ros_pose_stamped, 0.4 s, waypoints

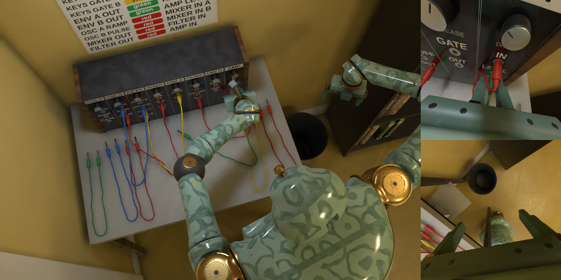R 414 -434 924, 0 -1 -100, -66 -75 1, 110. L 626 -113 934, 75 -19 -64, -24 -97 2, 19. Base. Camera 20 225 2227, 34 -12 -93, -46 -89 -6
right_pose: {position: {x: 0.4141, y: -0.4342, z: 0.9244}, orientation: {x: 0.935, y: -0.354, z: 0.000, w: 0.004}}
right_gripper: {position: 0.1100}
left_pose: {position: {x: 0.6264, y: -0.1131, z: 0.9337}, orientation: {x: 0.898, y: -0.105, z: 0.423, w: 0.059}}
left_gripper: {position: 0.0186}
base: {forward: 0.0000, left: 0.0000, turn_left: 0.000}

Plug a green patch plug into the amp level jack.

right_pose: {position: {x: 0.4138, y: -0.4338, z: 0.9246}, orientation: {x: 0.935, y: -0.353, z: 0.001, w: 0.004}}
left_pose: {position: {x: 0.6229, y: -0.1138, z: 0.9360}, orientation: {x: 0.898, y: -0.105, z: 0.422, w: 0.058}}
left_gripper: {position: 0.0000}
base: {forward: 0.0002, left: -0.0002, turn_left: 0.000}
